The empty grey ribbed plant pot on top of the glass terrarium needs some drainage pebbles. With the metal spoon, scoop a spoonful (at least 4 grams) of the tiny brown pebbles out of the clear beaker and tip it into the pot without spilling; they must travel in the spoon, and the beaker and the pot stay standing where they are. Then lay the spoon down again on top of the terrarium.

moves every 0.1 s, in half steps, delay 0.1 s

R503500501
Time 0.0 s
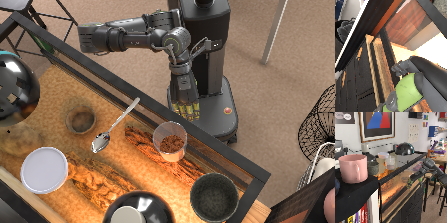C567 R496746363500600500515500401083t516498613i525600610m507602614r489602610l471598591e420724414

Ri499500500m500499500
Ri497500500m499483499r499492502l500498501
Ri495500500m499459487r498467499l501481506
Ri494500499m500452466r499447479l502457498
Ri495500499m500468463r500455457l503450477
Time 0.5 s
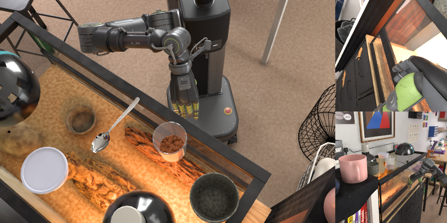C567 R496746363500600500515500401072t516498613i521600610m506572608r487579612l471586595e420724414

Rm501488470r501479457l503467463
Rm501497489r501497473l501489469
Rm500499495l500500485
Rm500500497
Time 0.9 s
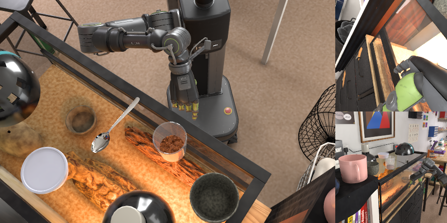C567 R496746363500600500515500401061t516498613i517600609m506550574r488546566l474544561e420724414

hold
Rr500500499
R503498501
R503490501e500492500
R503476501e500478500
